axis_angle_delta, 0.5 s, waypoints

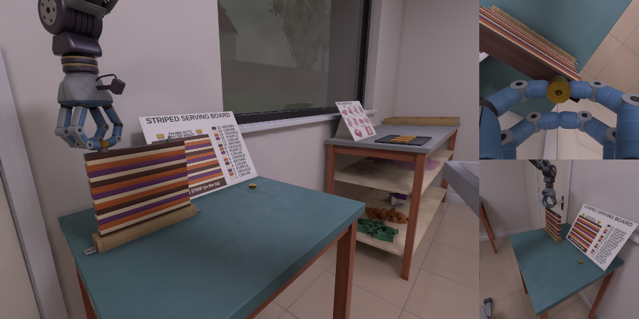R 888 57 1053, -1 1 -100, -28 96 1, 16, tips 20 -16 130, 18 16 130, -18 5 126, -18 -6 126. Base. Camera 385 331 1132, 48 -85 -23, -87 -49 -4

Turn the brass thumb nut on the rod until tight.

position: -0.7 -2.0 0.0; rotation: -0.01 0.00 -1.00 65.7; gripper: 0.1; thumb: -0.1 1.4 -0.8; index: 0.0 -2.4 -1.4; middle: 0.0 -1.2 -0.8; ring: 0.0 1.2 -0.8
base: 0.0 0.0 0.0
